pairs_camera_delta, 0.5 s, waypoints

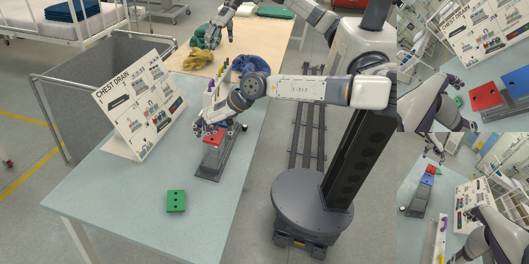R 98 -373 1125, -1 77 63, -71 44 -54, 96, tips 15 -12 123, 21 106 124, 4 106 125, -13 107 122, -28 104 102. L 51 6 846, 0 77 64, 98 12 -13, 82, tips 15 2 124, 23 -96 126, 6 -95 125, -10 -40 66, -21 -39 60. Camera 724, 0 -77 -63

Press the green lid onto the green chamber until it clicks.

R: position x=+0 y=+0 z=+0 thumb thumb_x=+0 thumb_y=+0 thumb_z=+0 | L: position x=-91 y=+79 z=-70 rotation rx=-0.3 ry=-8.3 rz=-6.7 grip=+1 thumb thumb_x=+0 thumb_y=+1 thumb_z=+0 index index_x=+0 index_y=+0 index_z=+0 middle middle_x=+0 middle_y=+0 middle_z=+0 ring ring_x=+0 ring_y=+0 ring_z=+0 little little_x=-1 little_y=+0 little_z=+0
